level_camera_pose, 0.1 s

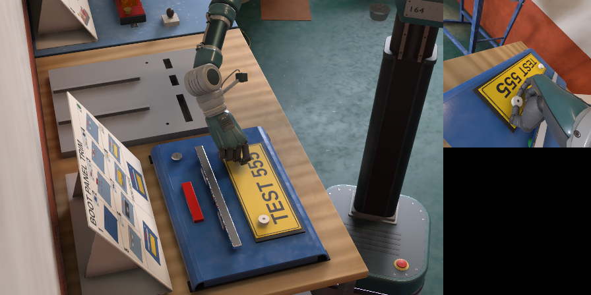R 47 1226 1273, 7 100 0, 54 -3 -84, 11, tips 16 29 107, 18 64 109, 7 45 63, -10 41 57, -22 41 52. Base. Camera 1271, 1 68 73, 100 -1 0
R512806568507600500554497416011t500500500i500500500m500500500r500500500l500500500 B500500500

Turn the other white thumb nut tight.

R511807568507600500536497407000t503524487i505475483m500500499r500502499l500501499
